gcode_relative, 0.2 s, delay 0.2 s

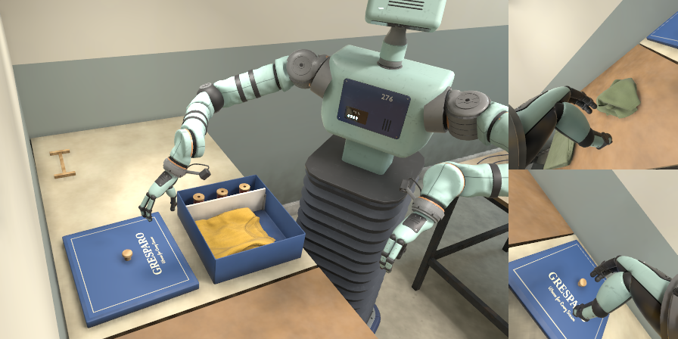R 540 -365 167, 0 1 -100, 95 -32 0, 57, tips 13 5 104, 18 74 106, 4 74 105. L 452 216 272, 14 -3 -99, -97 20 -14, 49, tips 12 -9 105, 18 -70 105, 3 -70 105. Base. Camera 1210 282 923, -73 -41 -55, -53 84 8

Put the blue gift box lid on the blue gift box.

T1 G91 G1 X18.4 Y-13.2 Z-10.8 A0.0 B0.0 C0.0 S56.0
T1 M100 (index) -0.1 -1.4 0.0
T2 G91 G1 X0.0 Y0.0 Z0.0 A0.0 B0.0 C0.0 S49.5
